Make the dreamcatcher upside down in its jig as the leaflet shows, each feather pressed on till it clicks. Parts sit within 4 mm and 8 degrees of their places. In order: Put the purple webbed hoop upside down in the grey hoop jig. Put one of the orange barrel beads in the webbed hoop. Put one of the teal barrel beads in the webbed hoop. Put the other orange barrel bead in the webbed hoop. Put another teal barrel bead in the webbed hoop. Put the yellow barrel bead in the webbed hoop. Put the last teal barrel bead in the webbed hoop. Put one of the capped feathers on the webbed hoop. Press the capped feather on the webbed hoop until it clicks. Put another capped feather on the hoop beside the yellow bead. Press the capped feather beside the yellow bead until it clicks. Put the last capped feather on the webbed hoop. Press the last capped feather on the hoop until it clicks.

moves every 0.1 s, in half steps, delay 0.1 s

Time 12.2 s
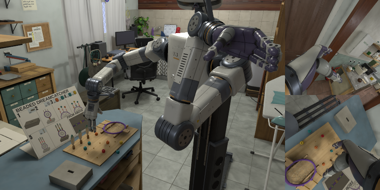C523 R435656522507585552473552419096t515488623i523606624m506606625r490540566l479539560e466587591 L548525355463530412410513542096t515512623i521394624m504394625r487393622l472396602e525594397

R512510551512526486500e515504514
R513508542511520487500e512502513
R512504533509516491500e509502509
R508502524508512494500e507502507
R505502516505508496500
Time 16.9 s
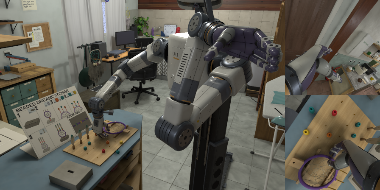C523 R443687541534575557462566435015t515531624i524563626m506560624r490540566l479539560e474599592 L548525355463530412410513542096t515512623i521394624m504394625r487393622l472396602e525594397

Rt500501500i500493499m500495500
Ri500493499m500495500
Ri500495500m500495500
Rt501508498i499498499m500500499
Rt502516495i498496498m500498498r500501498l500500498
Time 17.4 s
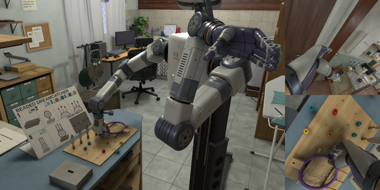C523 R443688541534574557462567436007t515531625i524554626m506553626r490540566l479539560e474599592 L548525355463530412410513542096t515512623i521394624m504394625r487393622l472396602e525594397

Rt502523492i498494496m499495496r500500497
Ri498492496m499493496l501500497
R499498498i498491496m499492496r500500497
R499482498r500500497l501501498
R499462498500498503500l501500498
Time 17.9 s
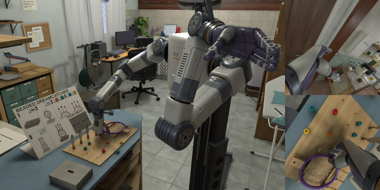C523 R443687541534574557462567436004t515535624i524555625m506555625r490540563l479539557e474599592 L548525355463529412410513542096t515512623i521394624m504394625r487393622l472396602e525594397

R500446493497490512500r500500497l500500498
R503440483494482522500
R503442470490478527500t502519493r500501497l500500498
R502448459490478527500
R499456451490478527500r500501498l500501498
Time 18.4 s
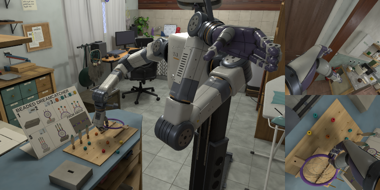C523 R443675538517580557461558429004t515535624i524555625m506554625r490540559l479540554e474591597 L548525355463529412410513542096t515512623i521394624m504394625r487393622l472396602e525594397

R498462450491478529500
R498466447491478529500
R499470444490478527500r500501499l500501499
R499472444490478527500
R498474442491478529500
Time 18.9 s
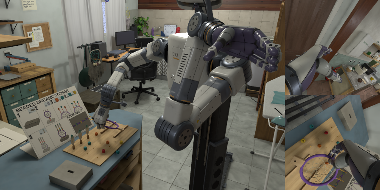C523 R441665524484586549464542417004t515535624i524555625m506554625r490541557l478541552e474591598 L548525355463530412410513542096t515512623i521394624m504394625r487393622l472396602e525594397

R498478442490478530500r499502499
R496480441490478530500
R498482442490476527500
R496482441490476527500
R496484441491478529500
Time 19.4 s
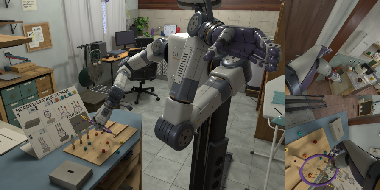C523 R439658508453581535473525407004t515535624i524555625m506554625r490543556l478542551e474597594 L548525355463530412410513542096t515512623i521394624m504394625r487393622l472396602e525594397

R496486441491478529500
R496488441490478530500
R495490442490478530500
R495490442488476528500
R495490439488476528500
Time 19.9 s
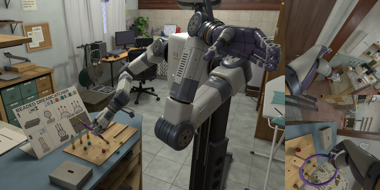C523 R437654491428568516488511401004t515535624i524555625m506554625r490543556l478542551e476605588 L548525355463530412410513542096t515512623i521394624m504394625r487393622l472396602e525594397

R495494439491478529500e502524476
R494494440491478529500
R494494440491478529500
R494498440490476530500
R494498440488476528500
